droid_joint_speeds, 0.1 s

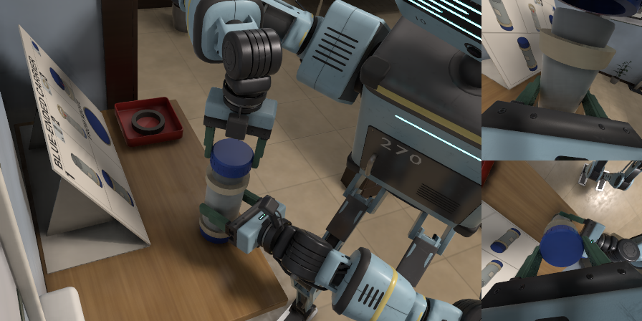R joints -31 120 78 121 -69 95 -148, 412 -273 220, -1 0 -100, -47 88 0, 75. L joints 84 -1 -80 83 102 -22 132, 411 -282 90, -9 -98 -17, -100 9 0, 71. Torso joints 387. Camera 930 27 782, -64 -35 -69, -59 79 15

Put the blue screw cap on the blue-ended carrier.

[-0.03, -0.03, -0.03, 0.03, -0.04, -0.04, 0.00, 0.40, 0.00, 0.00, 0.00, 0.00, 0.00, 0.00, 0.00, 0.44, 0.000]
